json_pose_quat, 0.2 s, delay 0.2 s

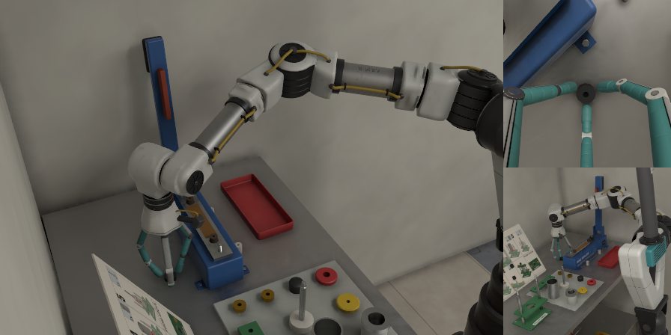R 716 -320 18, 0 0 -100, 95 32 0, 32, tips 0 -23 200, 20 11 200, -20 11 200. Base. Camera 916 564 918, -34 -75 -57, -91 42 -1
{"arm": {"position": [0.716, -0.320, 0.018], "rotation": [0.001, -0.582, -0.813, 0.000], "gripper": 0.032, "thumb": [0.000, -0.023, 0.200], "index": [0.020, 0.011, 0.200], "middle": [-0.020, 0.011, 0.200]}, "base": [0.000, 0.000, 0.000]}

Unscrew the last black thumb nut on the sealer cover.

{"arm": {"position": [0.716, -0.322, 0.079], "rotation": [0.001, -0.800, -0.600, 0.001], "gripper": 0.034, "thumb": [0.000, -0.024, 0.200], "index": [0.020, 0.011, 0.199], "middle": [-0.020, 0.011, 0.199]}}
